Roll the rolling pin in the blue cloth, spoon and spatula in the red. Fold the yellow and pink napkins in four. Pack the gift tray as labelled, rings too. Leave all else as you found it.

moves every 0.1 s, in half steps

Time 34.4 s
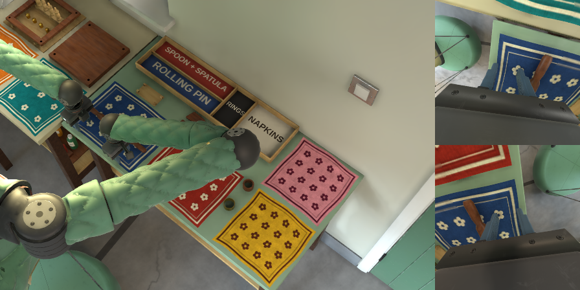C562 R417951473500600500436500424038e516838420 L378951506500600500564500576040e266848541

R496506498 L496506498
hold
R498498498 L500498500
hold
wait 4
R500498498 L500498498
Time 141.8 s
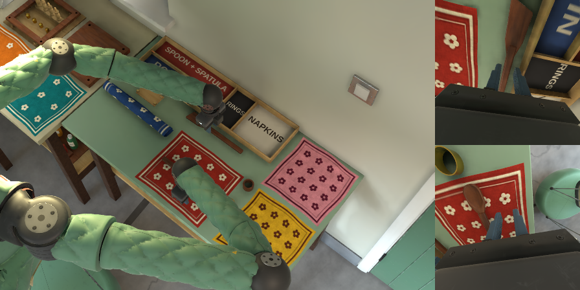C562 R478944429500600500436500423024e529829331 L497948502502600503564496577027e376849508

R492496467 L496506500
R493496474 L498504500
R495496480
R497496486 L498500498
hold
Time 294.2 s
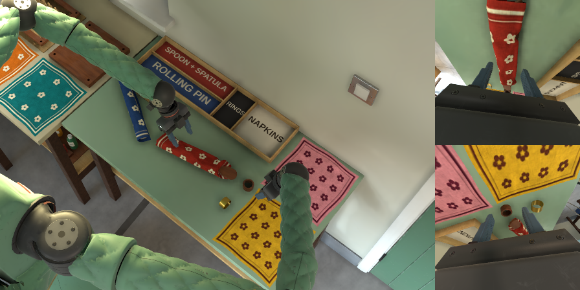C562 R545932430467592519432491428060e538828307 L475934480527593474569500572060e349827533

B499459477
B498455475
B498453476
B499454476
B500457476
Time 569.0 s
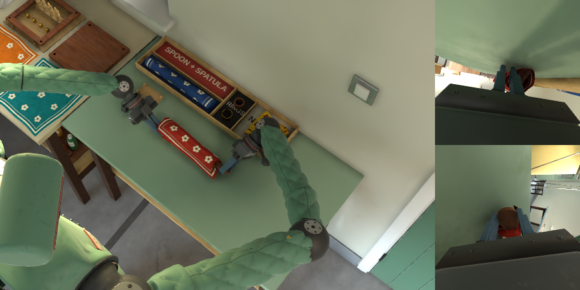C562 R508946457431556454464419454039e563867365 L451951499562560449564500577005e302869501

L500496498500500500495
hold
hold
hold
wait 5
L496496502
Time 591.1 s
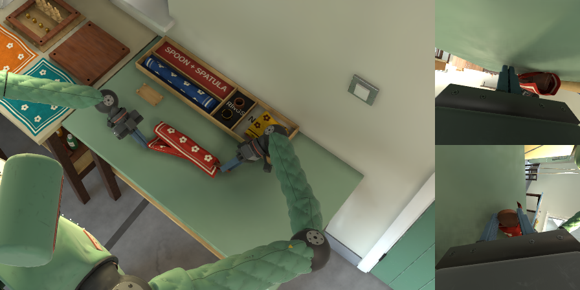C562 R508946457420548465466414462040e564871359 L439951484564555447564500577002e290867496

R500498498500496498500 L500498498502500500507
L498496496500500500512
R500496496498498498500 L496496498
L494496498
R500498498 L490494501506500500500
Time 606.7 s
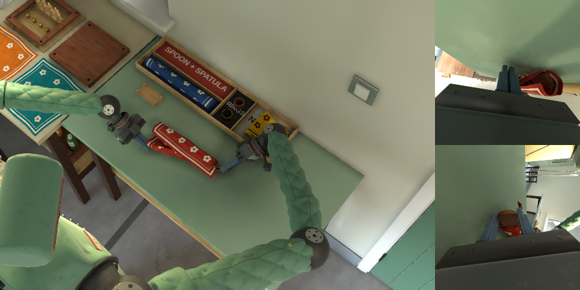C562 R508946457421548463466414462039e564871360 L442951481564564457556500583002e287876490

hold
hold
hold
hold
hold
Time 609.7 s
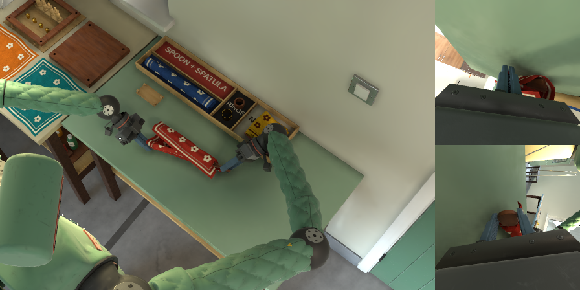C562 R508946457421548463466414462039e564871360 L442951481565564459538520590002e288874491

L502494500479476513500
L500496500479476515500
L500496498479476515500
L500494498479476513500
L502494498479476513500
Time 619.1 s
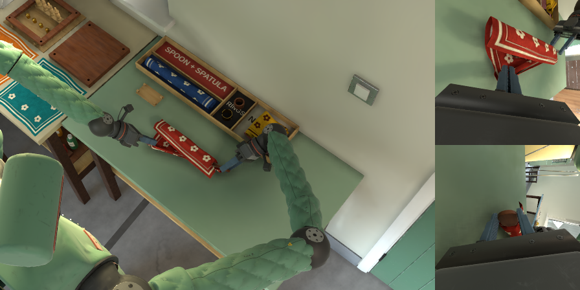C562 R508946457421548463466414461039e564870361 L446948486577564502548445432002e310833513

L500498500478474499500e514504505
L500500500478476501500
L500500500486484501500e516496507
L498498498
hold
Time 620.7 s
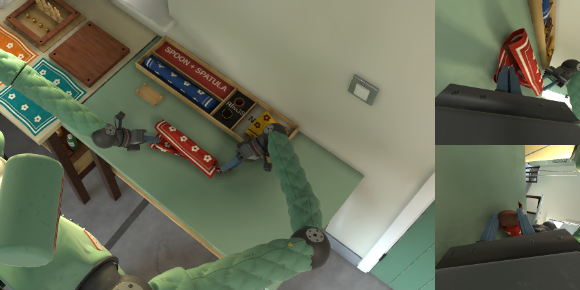C562 R509946457421548463466414462039e564870361 L448950490576560526565426481002e309845511

L508498508494484498500e533496512
L510500509496486498500e539494514
L510500509496488498500e539490514
L508498508498492500500e531490512
L508496508e522496507
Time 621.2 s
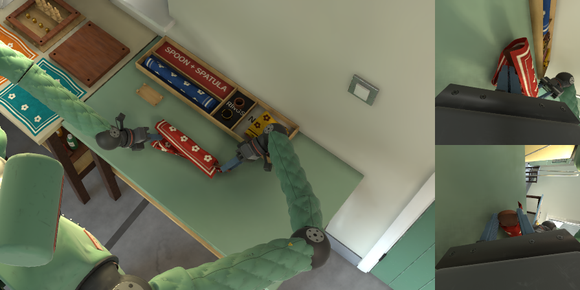C562 R509946457421548463466414462039e564870361 L451950493573560533565424492002e316843514

L506496506500500500500e512498505
L506492504
L504490504502502498500
L504488502502502496500e490514495
L502486502502502494500e484522491
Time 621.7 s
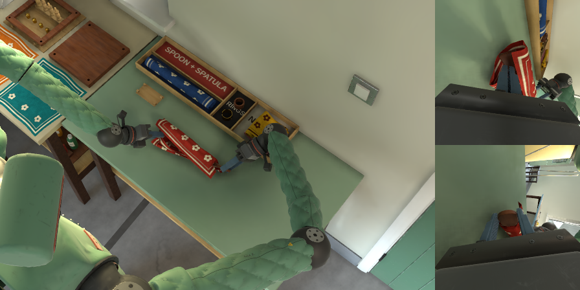C562 R509946457421548463466414462039e564870361 L452949495574558532564424491002e315843513

L502484502502504494500e484514493
L504484500502506494500e486514493
L504486500502506494500e486518491
L504486500502506494500e486518491
L502484500502504496500e488512493
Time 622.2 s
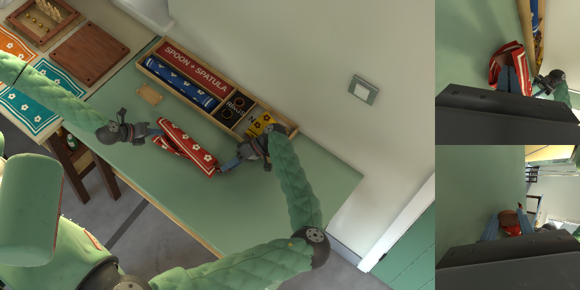C562 R509946457421548463466414462039e564870361 L453945496579554530559421486002e309846510

hold
L500494498500502498500
hold
hold
hold
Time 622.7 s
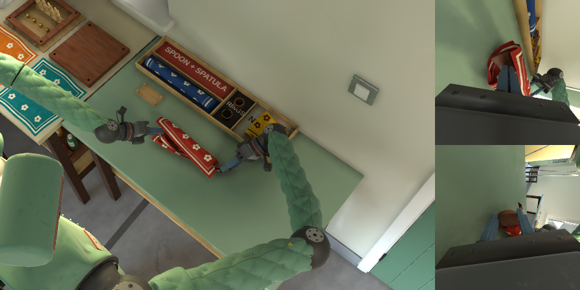C562 R509946457421548463466414462039e564870361 L453945496580553529558420485002e307847510

hold
hold
hold
hold
L504498500500502496500
L508500504500504494500e494524494
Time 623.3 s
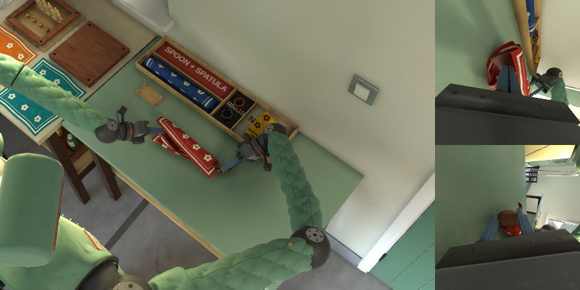C562 R509946457421548463466414462039e564870361 L453945496581551528557419485002e306848509

L508500504502506492500e491532489
L506498504503508490500e487528489
L506496504500510492500e487524489
L506494504498512492500
L508492504498514492500e481534483
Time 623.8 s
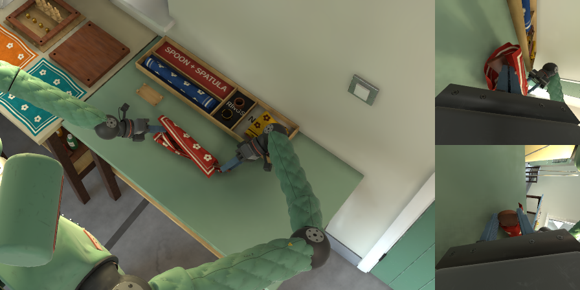C562 R508946457421548463466414462039e564870361 L455945498587545520549415480002e301854506

L506492504498514492500e477540479
L504490502496516492500e479536479
L504488504494518494500e483532481
L506488504494518496500e487532483
L506488504494518496500
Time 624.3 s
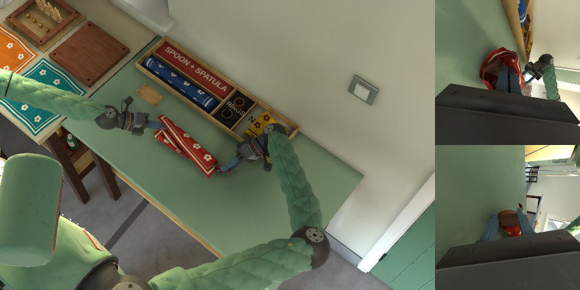C562 R508946457421548463466414462039e564870360 L456943500591541504541412476002e294862500

L506492504494518498500
L506494504496518500500
L508494506496518500500
L508494506496516500500e518508507
Le518502509
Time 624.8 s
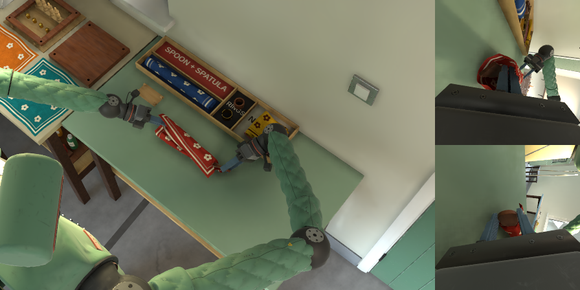C562 R508946457421548463466414462039e564870360 L458942502591540488536410474002e294865499

hold
hold
hold
L500496498
hold
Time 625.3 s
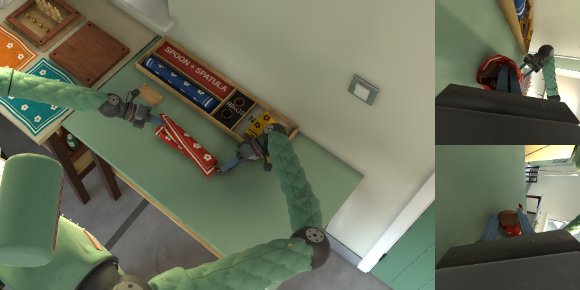C562 R508946457421548463466414462039e564870360 L458942502591540488536410474002e294864499

hold
hold
R500498496508500494500 L500498496500502500500
R498500496517500491500 L500498496500504500500
R498500496521498489500 L500496496500506500500
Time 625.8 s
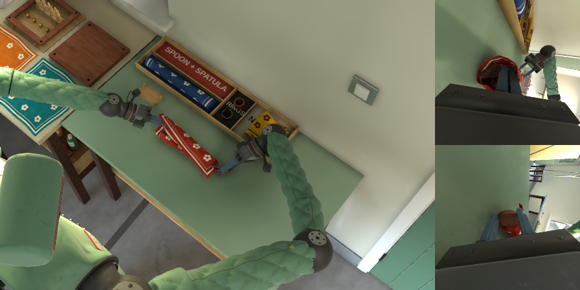C562 R508946457423554467462419455039e566869358 L458942502591540486536410474002e295865499

R500500498521498487500
R500500498519500487500 L502498496500504500500
R498500496521500487500e509488490 L502498496500506500500
R500500496521500489500
R500500496519500489500 L500498498502504500500
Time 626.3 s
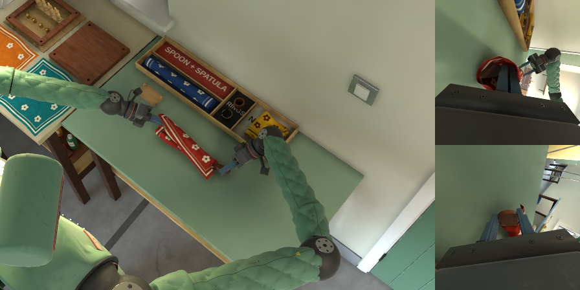C562 R508946457430568478455434440039e569866352 L458942502590540482534410472002e295865500

R500500498519500487500 L500498498502504500500
R500500496519500487500 L500498496500504500500
R500500496521500487500 L502498496500506500500
R500500498521498487500 L502498496500506500500
R500500498519498487500 L500498496500504500500
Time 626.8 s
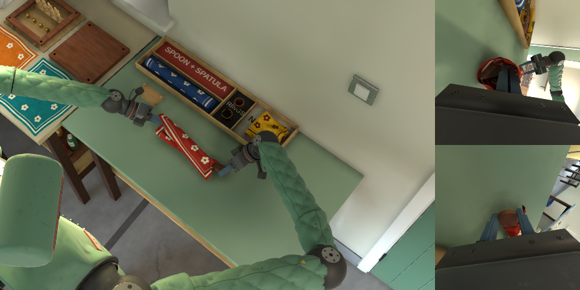C562 R508947457438578492449452429039e572864345 L459942501589540478533410470002e296865500

R500500498519500487500e507488490 L500498496500504500500
R498500496521500487500 L500496498500504500500
R500498496519500489500 L502496498500504500500
R500498496510500493500
hold
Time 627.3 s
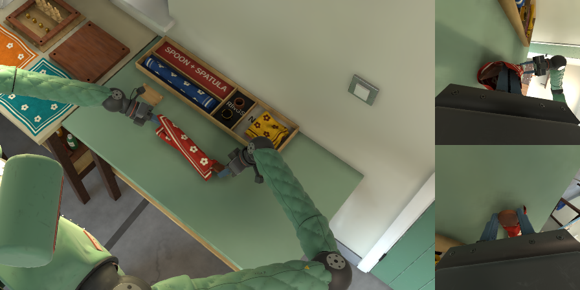C562 R508947457445584503445467423039e575861340 L459942501588540475532410470002e297865500

hold
hold
hold
hold
hold
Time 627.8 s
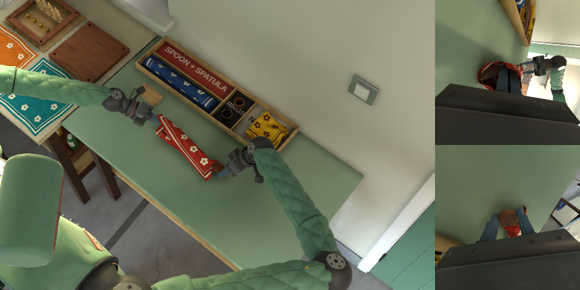C562 R508947457445584503445467423039e575861340 L459942501588540475532410470002e297865500

L500496498
hold
hold
L500494498500500500511
L500490498
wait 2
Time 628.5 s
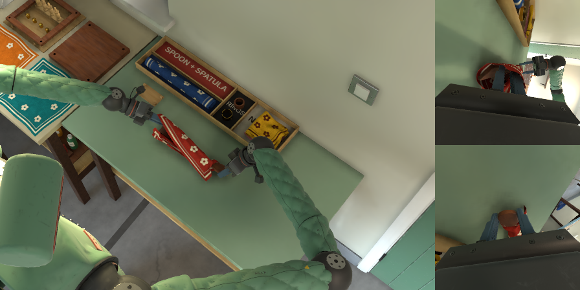C562 R508947457445584503445467423039e575861340 L459942501588540475532410470013e297865500

L500496496
L498494498500502500500
L494496502502504500500
L490496505502508500500
L488496507500510500500
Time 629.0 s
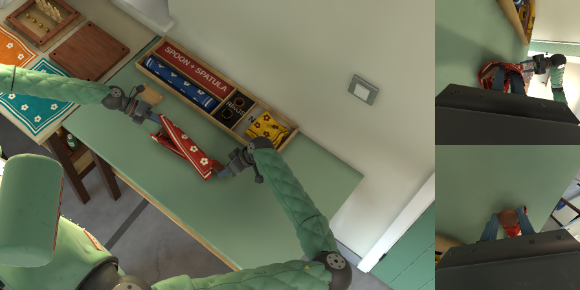C562 R508947457445584503445467423039e575861340 L457941502587540473531411468013e296864500

L487496509500510500500
L487498509502508500500
L485498511502508498500
L483496511502508498500
L483496511504510498500
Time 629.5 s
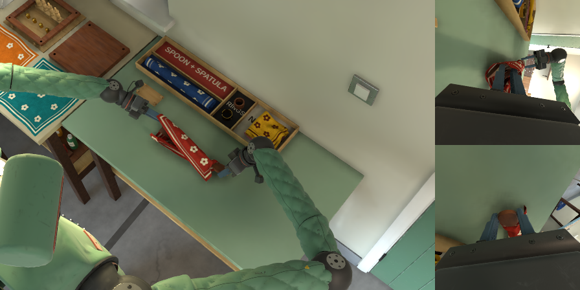C562 R508947457445584503445467423039e575861340 L454941506585540466528411465013e295864500

L483496511504510498500
L481498513504508498500
L481496513506506498500
L481494513506506498500
L479494513506506496500
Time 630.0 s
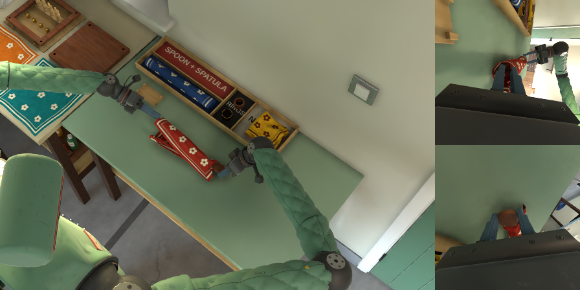C562 R508947457445584503445467423039e575861340 L448941510583540462523412459013e293864499

L481496513506506496500
L490496505
L498496500
hold
hold
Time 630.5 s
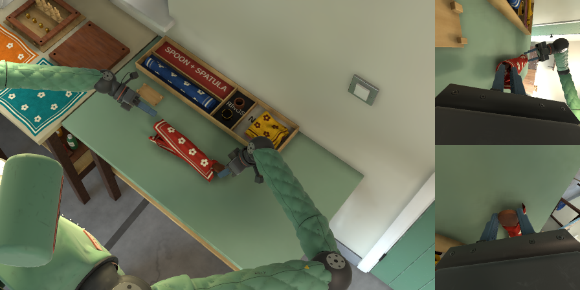C562 R508947457445584503445467423039e575861340 L446941512583540460521413456013e292863498

L494496492512508495503
L489494487525514489505
L485494485531516488500
L485496487531516488500
L485496487529516488500
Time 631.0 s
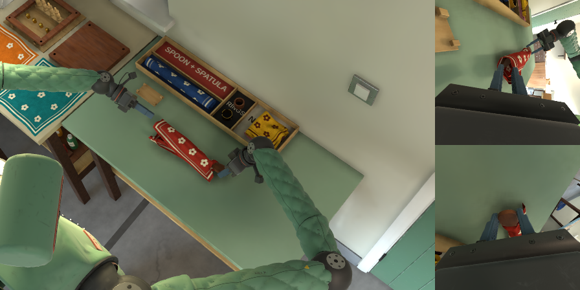C562 R508947457445584503445467423039e575861340 L443940509582541459508423437018e289863496

L485496487529516488505
L485494487529516488500
L485496485529516488500
L487496485527516487500
L487496483529518488504
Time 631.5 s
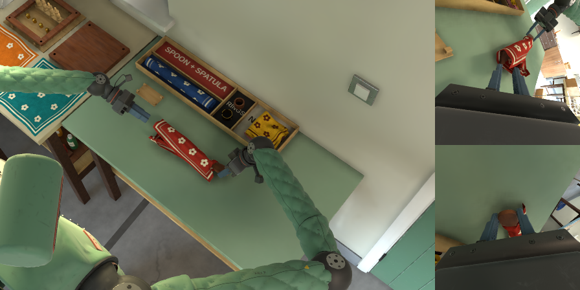C562 R508947457445584503445467423039e575861340 L439940506580543458488443419023e285863494

L487496481529518488500
L487498481527516487500
L487500479527516487500
L489498479527518487505
L489496479527518487500
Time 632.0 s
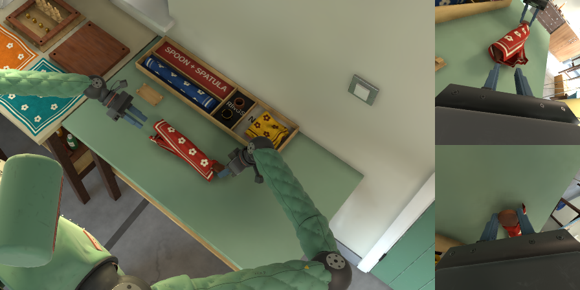C562 R508947457445584503445467423039e575861340 L435940501578545457469468410032e282863492

L489498481527516487500
L487498481527516487500
L489498481525516489500
L493496488514510493500
L496498494506504496503
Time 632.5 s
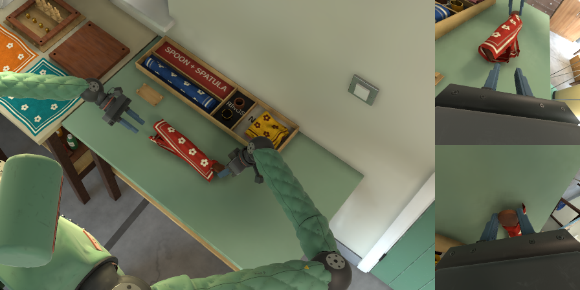C562 R508947457445584503445467423039e575861340 L433940497577546456454492411032e279863490

hold
hold
hold
hold
hold
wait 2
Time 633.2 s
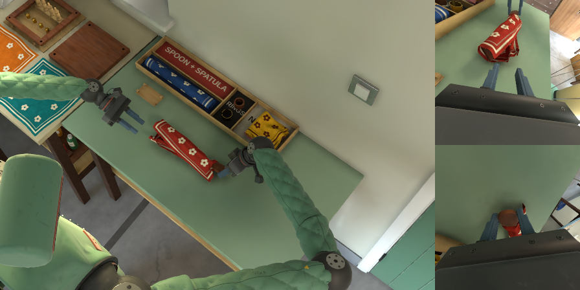C562 R508947457445584503445467423039e575861340 L433940497577546456454493411035e279863490

L509494488500502500495
L515492481
L519490477500502500500
L517490477500502502500e521508511
L517492477500504500500e521508511
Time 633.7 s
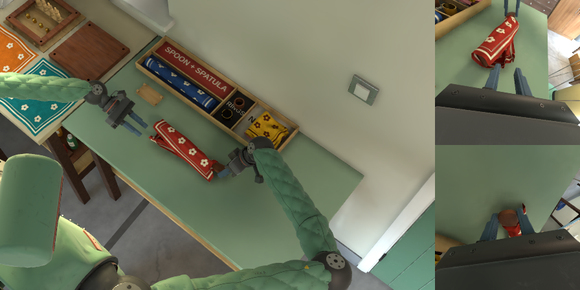C562 R508947457445584503445467423039e575861340 L437939493576547455452492412030e281864491

L517492479
L517496479500502500500
L519498481
L519498481500504500500
L519500481
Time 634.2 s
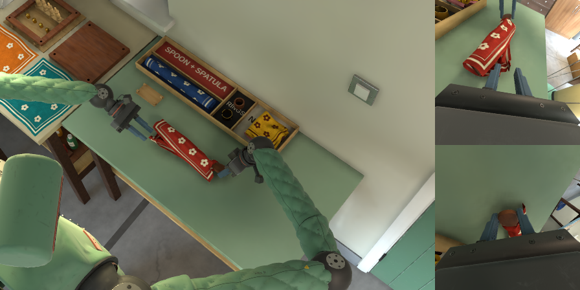C562 R508947457445584503445467423039e575861340 L442939488575546452450492414030e284866493

L519500481500502500500
L519502481500502500500
L517502481
L517500481502502500500
L511498487
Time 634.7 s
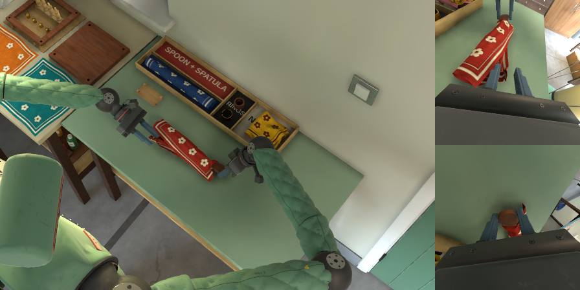C562 R508947457445584503445467423039e575861340 L447940484574546451448493415030e288869494

L502498494500502500500
hold
L500496498500500500470
hold
hold
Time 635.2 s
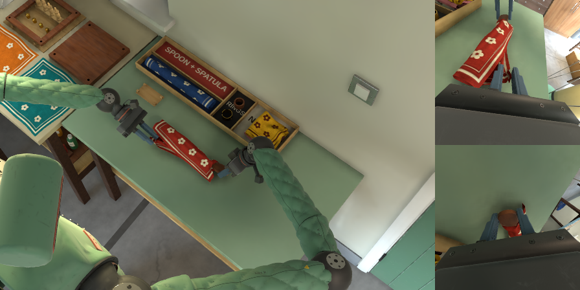C562 R508947457445584503445467423039e575861340 L447940484574546451448493415008e289869494

hold
hold
hold
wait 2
Le510500507
Le515490513
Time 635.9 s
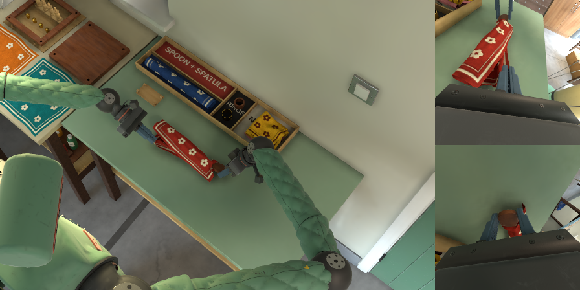C562 R508947457445584503445467423039e575861340 L447940484574546451448493415002e289869494

Le517484517
Le519484517
Le519484517
Le519482517
Le519486515
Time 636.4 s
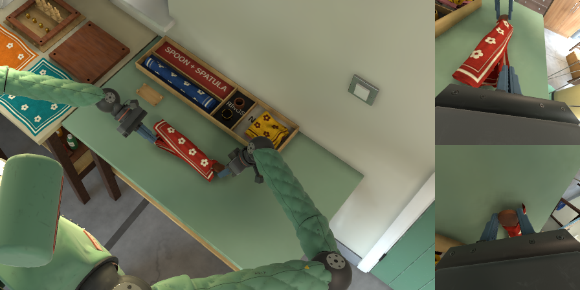C562 R508947457445584503445467423039e575861340 L447940484574546451448493415002e291862498

Le519486515
Le519486515
L500498498e519484515
R500498498496500502500 L496500496502498502500e513488511
R500498498492500506500 L492502492504496502500
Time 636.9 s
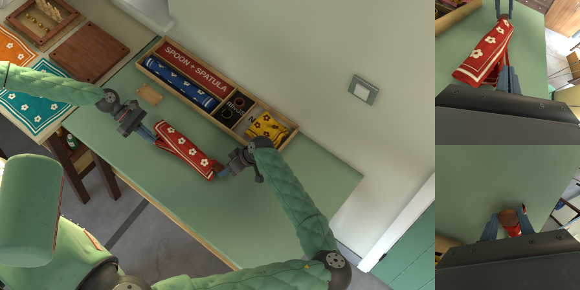C562 R508947457444583501445464424039e575861341 L446940483574547452449493414002e293857501

R500498498488500507500 L489504489506496502500
R498496498488500507500 L489506489506496504500
R498496498488500507500 L490506491506496504500
R500496498485502509500 L491504489506496504500
R502496498485502509500 L490504491506496504500
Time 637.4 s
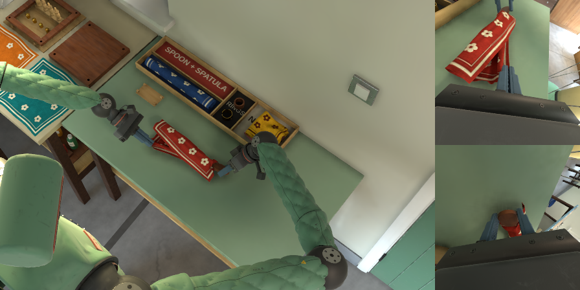C562 R508947457438578491448451430039e573863345 L444943481574552457452496412002e292854501

R502496498488500507500 L489506489506496504500
R502496498488500507500 L490506493500488508500
R502496496486500507500 L494506498489480511500
R502496496486502507500e488504529 L496506500485474515500
R500496498488502507500 L498506500485474515500
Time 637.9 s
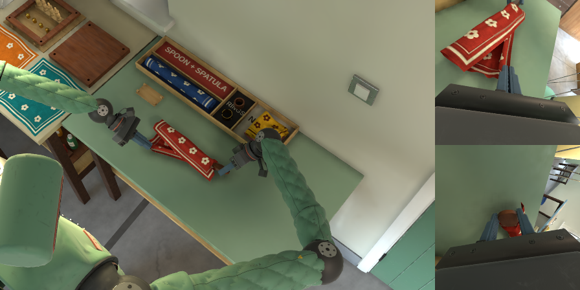C562 R508947457432571482452438438039e571865349 L442945480575556466468486406002e292850502

R502496498488500505500 L498506498483474515500
R502496498488500505500 L496508498483472515500
R504494498486500507500 L498506500483472513500
R504496498486502507500 L500504502483472511500
R502496498488502507500 L500502504483470511500
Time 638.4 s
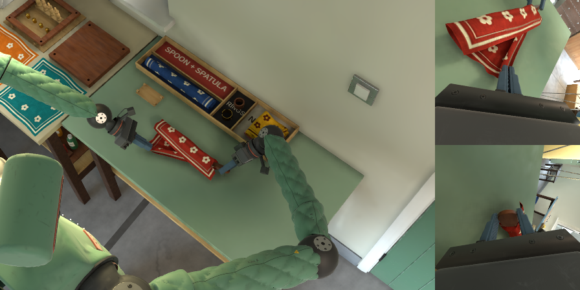C562 R508946457427563474457428446039e568866354 L442947481577559476495468405002e298841507

R502496496488500507500 L502500506483470509500
R504496496486500507500 L502500506482470507500e547464523
R502496498488502505500 L502500506482470507500e531484514
R500496498492502504500 L502500506484470507500
L502498504484470505500
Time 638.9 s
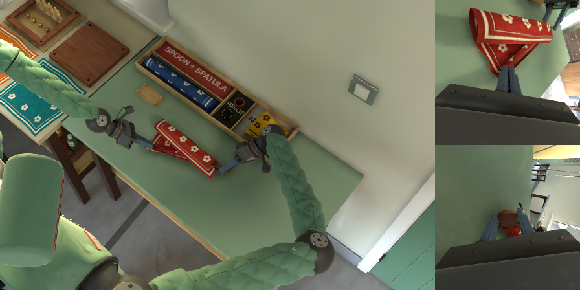C562 R508946457423556468461420454039e567869357 L443948483579560487522453415002e308831512

L504498504484470505500
L504500506484470503500e518508505
L504500504484472503500e502518500
L504500504482472501500
L504500504482470501500
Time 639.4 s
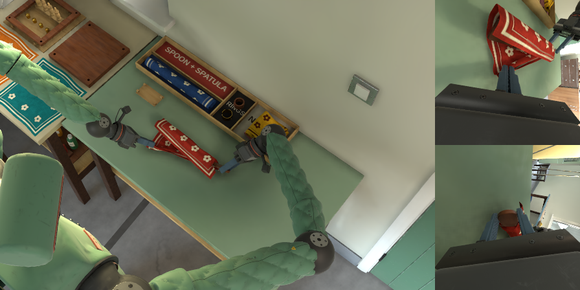C562 R508946457423556468461420454039e566868357 L444949485579561499545440434002e309832513

L504500504484472501500
L506498504486474499500
L506496506488474497500
L506496506490472497500e498532496
L506498506490474497500
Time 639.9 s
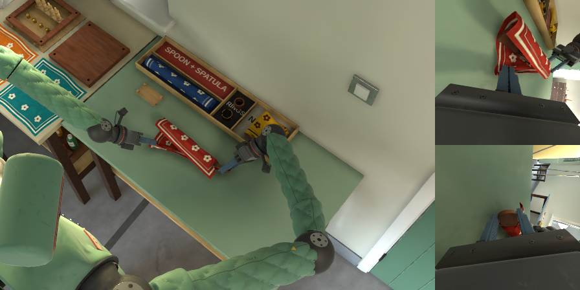C562 R508946457423556468461420454039e566868357 L446949487579561512559433455002e308837512

L506498506488474497500
L506498506488474497500
L506498506490474495500e504534496
L506498504490474495500
L504498502492482498500
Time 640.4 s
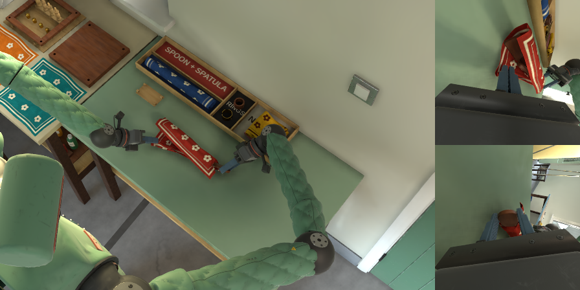C562 R508946457423556468461420454039e566869357 L447949489576560524564427478002e307844510

L502496500
hold
hold
L504498502500498498500
L508496508
L510496509
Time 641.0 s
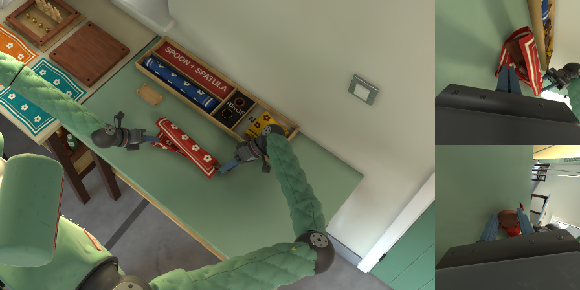C562 R508946457423556468461420454039e566869357 L448949490576559525564426479002e308845510

L510496509498500498500
L510496509498498498500
L509496511
L510496509500498498500
L510496509498500498500
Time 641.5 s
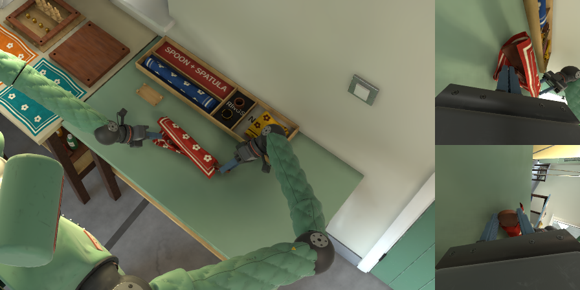C562 R508946457423556468460420454039e566869357 L451949493577559525563425481002e309846511

L508496508500504496500
L508492508502506494500
L508492506502508494500
L508492506502512494500
L508490508502514492500
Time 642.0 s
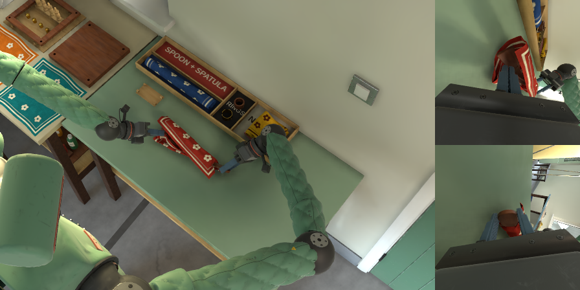C562 R508946457424556468460420454039e567869357 L453948496581555521558422476002e307847510

L506490506502514492500
L504490504504516492500
L504490504506520492500
L506488504507520490500e477534483
L504488504507520490500e473546476
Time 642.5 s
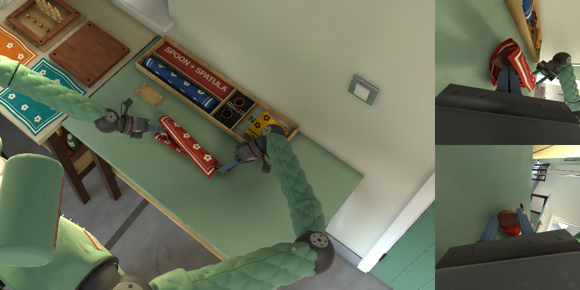C562 R508946457423556469460420454039e566869357 L454946498587548509548420464002e301851506

R500496496500498500500 L504488502508522492500e471554472
L504486504510524493500
L504486504510524493500
R500498498 L504490504510524493500
L506490502510526493500e490568469
